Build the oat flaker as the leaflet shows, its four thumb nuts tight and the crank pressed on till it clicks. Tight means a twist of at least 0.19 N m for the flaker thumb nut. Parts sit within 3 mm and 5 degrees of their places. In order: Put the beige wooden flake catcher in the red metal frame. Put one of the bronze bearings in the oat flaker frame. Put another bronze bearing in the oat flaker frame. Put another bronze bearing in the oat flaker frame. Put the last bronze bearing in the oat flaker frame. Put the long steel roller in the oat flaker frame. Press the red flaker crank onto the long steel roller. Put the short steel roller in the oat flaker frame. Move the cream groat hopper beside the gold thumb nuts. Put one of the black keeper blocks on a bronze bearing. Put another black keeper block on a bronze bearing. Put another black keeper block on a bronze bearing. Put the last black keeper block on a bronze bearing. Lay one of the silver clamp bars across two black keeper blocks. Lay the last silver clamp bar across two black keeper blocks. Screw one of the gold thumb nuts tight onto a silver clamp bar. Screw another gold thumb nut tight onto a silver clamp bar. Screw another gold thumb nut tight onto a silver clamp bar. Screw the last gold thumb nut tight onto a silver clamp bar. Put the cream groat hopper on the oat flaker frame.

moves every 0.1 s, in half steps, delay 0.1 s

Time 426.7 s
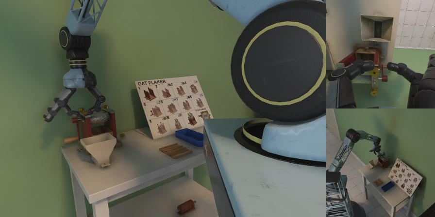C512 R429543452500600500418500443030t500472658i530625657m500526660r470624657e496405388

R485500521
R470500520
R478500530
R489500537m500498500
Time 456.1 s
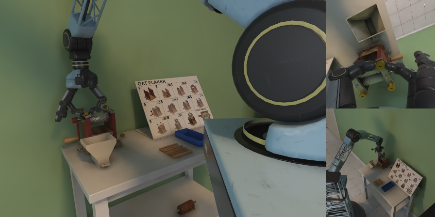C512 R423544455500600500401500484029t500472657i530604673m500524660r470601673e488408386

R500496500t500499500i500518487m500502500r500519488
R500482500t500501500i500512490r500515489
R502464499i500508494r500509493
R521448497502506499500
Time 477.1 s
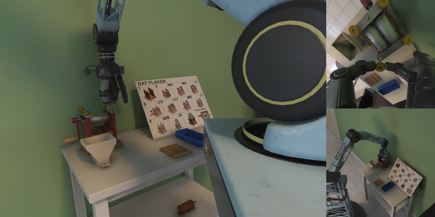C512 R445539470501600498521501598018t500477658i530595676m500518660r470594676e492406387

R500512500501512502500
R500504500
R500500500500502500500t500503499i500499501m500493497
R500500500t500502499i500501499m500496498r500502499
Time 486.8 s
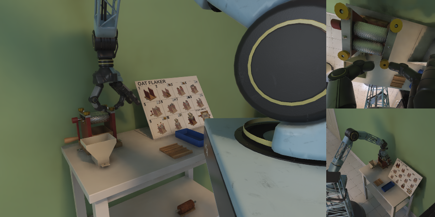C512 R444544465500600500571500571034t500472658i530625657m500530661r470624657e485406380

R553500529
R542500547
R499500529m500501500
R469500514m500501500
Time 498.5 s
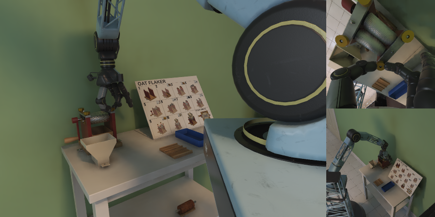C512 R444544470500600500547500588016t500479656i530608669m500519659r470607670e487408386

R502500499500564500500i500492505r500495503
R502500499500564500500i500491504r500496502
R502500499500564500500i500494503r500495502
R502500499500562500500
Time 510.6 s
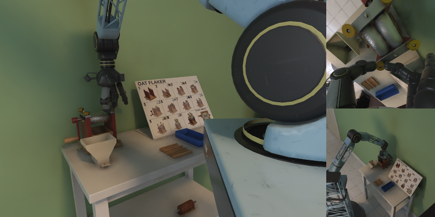C512 R444545470500600500510500600017t500478656i530618663m500518659r470618662e491408389

R502498499500524500500i500492506r500492506
R500498500500548500500t500515492i500492506r500492506
R500498500500560500500i500492505r500492505
R501498497500564500500r500492505
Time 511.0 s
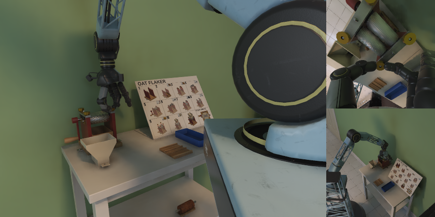C512 R444544470500600500539500592016t500478657i530609669m500518659r470610669e488408387

R502498499500564500500i500497502r500492505
R500498500500564500500i500495503r500492505e484502489
R500498500500564500500
R502500499500562500500i500498501
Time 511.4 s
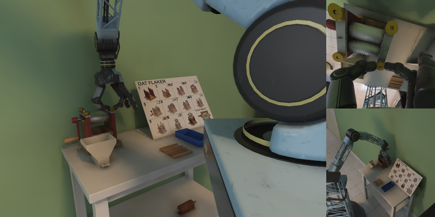C512 R444544470499600500578501563017t500478657i530603673m500518659r470600674e484409384

R501500497500562500500i500499500r500499500
R502498499500564500500
R500500500500564500500i500498501
R499500498502564499500i500496502r500498501
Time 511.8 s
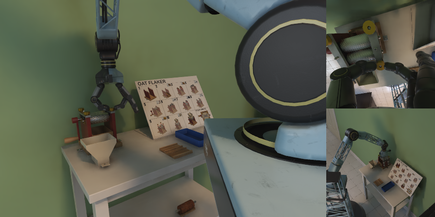C512 R444544470499600500599501513017t500478657i530601674m500519659r470599675e479410381

R501500497500564500500
R501500497500564500500r500497501
R501500497499548498500
Rt500515492i500498501r500498501
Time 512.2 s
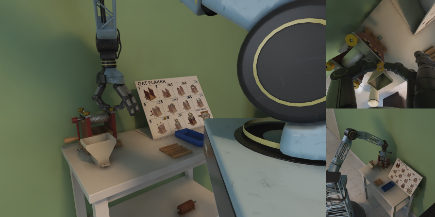C512 R445544471499600500597501474015t500479656i530598675m500518659r470596676e475412378

R498500492500504500500
hold
R499498498
hold
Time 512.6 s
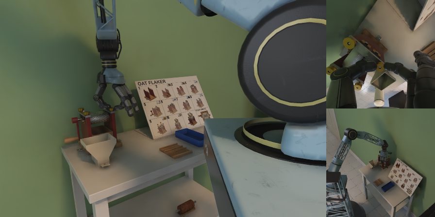C512 R445544471499600500597501474015t500479656i530597676m500517659r470595676e475412378

hold
hold
hold
R499500498
hold
hold
hold
R500500500
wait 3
R498500492500492500500t500511495m500481489
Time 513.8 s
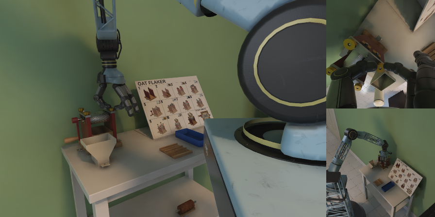C512 R445544472499600500597501474014t500480656i530597676m500517659r470595677e474413378

R496500489500484500500t500504498m500493497
R497500488499478498500t500499500m500499500
R497500488499468498500m500500499
R497502490500446500500t500500499m500500499
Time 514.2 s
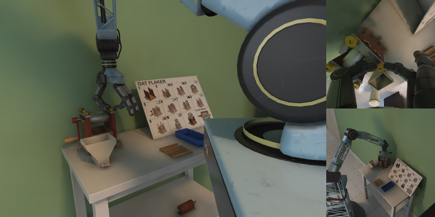C512 R445544471500600500600500490018t500477657i530597676m500519660r470595677e476412379

R498502492502426499500t500500499m500500499
R500502496502418499500t500498499m500501499
R501500497500416500500t500495501i500509495m500505500r500510495
R500500500500416500500t500494501i500516490m500505500r500517491
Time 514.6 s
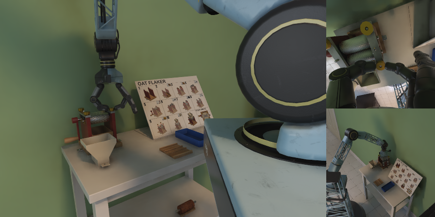C512 R444544470500600500588500548023t500476656i530598675m500522659r470597676e481410382

R500500500500422500500t500495502i500520487m500505501r500517490
R499498498500446500500t500499501i500516489m500502500r500514491
R500498500501474502500t500504501i500514489m500499501r500514488
R500498500500488500500t500507500i500509493m500495500r500513489
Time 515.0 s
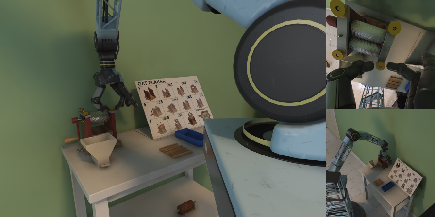C512 R444544470500600500562500579031t500472657i530617663m500526660r470613667e485409384

R500498500500492500500
R500500500t500504500m500495500
Rt500498500m500495500
R500500500t500500499m500496498r500504496
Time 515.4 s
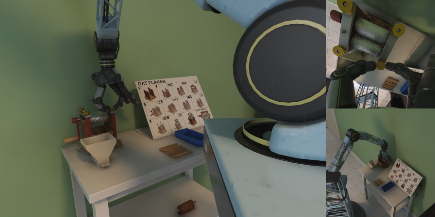C512 R444544470500600500558500582021t500477658i530625657m500521660r470620661e486408385

Rt500507495i500496503m500486492r500501499
Rt500514492i500493506m500478486r500497502
Rt500516492i500493506m500476485r500494505
Rt500516493i500492506m500475486r500494505
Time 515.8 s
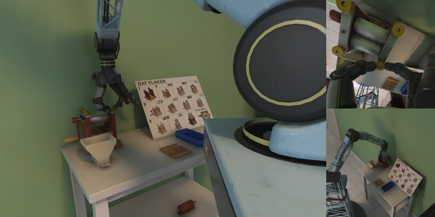C512 R444545470500600500558500582017t500478656i530619662m500518658r470614666e486409385

R500498500500506500500t500516493i500492506r500496503
R500498500500514500500i500492506r500496502
R500498500500526500500i500492505r500497502
R500500500500534500500t500515492i500492505m500474485r500498502
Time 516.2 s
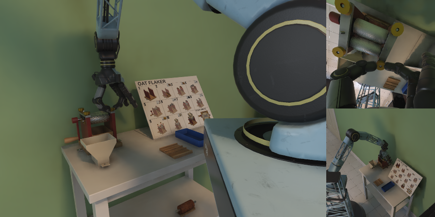C512 R444544470500600500563500577017t500479657i530611668m500519659r470609669e485409384

R500500500500536500500i500493504m500474484r500495503
R502500499500530500500i500493504r500497502
R503502498500522500500i500494503r500499500
R504500495500516500500
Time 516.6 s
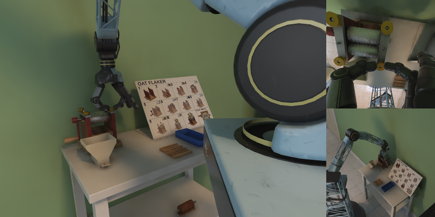C512 R444544471499600500579500561016t500479657i530602673m500519659r470603674e483409383

R504500495499512498500i500496502
R503500493499512498500i500496502
R505500492500512500500
R505500492500518500500
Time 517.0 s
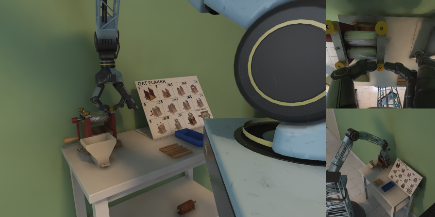C512 R444544471500600500585500553015t500479657i530597676m500518659r470601674e482410382

R505502492500528500500
R503502493500528500500
R502502492500520500500
R502502492502516499500
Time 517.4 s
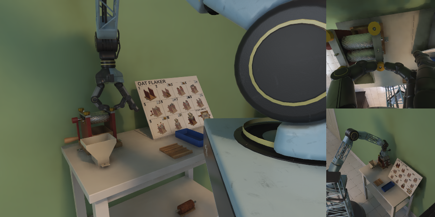C512 R444544471499600500592501538016t500479657i530596676m500518659r470601674e480410381

R503502493502514499500
R501502495500512500500
R501502495500512500500e502498499
R502502496500518500500
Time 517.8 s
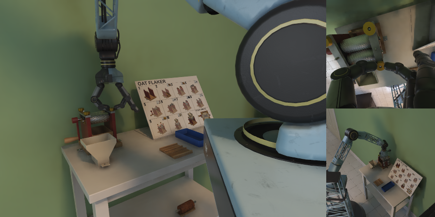C512 R444544471499600500596501529016t500479657i530596676m500518659r470601674e480410381

R502502496499526498500
R501502497499528498500
R501502497500520500500
R501502497500514500500
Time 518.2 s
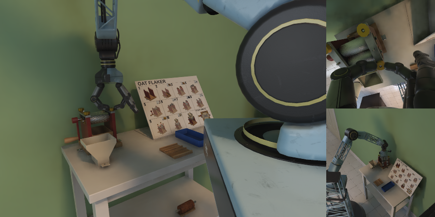C512 R444544470499600500599501512016t500479657i530596676m500518659r470601674e478411380

R500500500500498500500
hold
hold
hold
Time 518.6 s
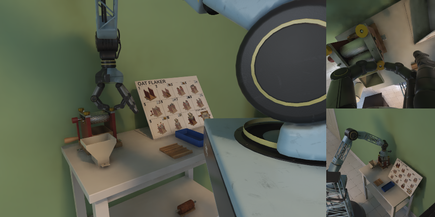C512 R444544470499600500599501513016t500479657i530596676m500518659r470601674e479410380

hold
R500498500t500511495i500499500m500481490r500505497
Rt500503499m500494498r500502499
Rt500499500i500501500m500499500r500501500
Ri500501500m500500499
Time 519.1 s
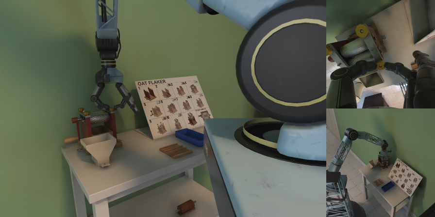C512 R444544470499600500599501513018t500478657i530595676m500519660r470602674e479410380

Rt500499499m500500499
Rm500500499r500499501
Rt500497500i500505497m500503500r500503498
Rt500493501i500514492m500506500r500511493
Rt500493501i500517490m500507500r500516488
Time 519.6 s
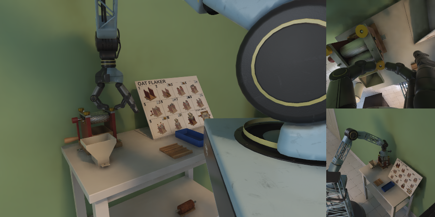C512 R444544470499600500599501513024t500475657i530601674m500523660r470603674e478411380

Rt500496501i500516490m500504500r500514490
R500496500t500499500i500515489m500501500r500515488
R500484500i500511491r500513489
R500470500t500501500i500508493r500511491
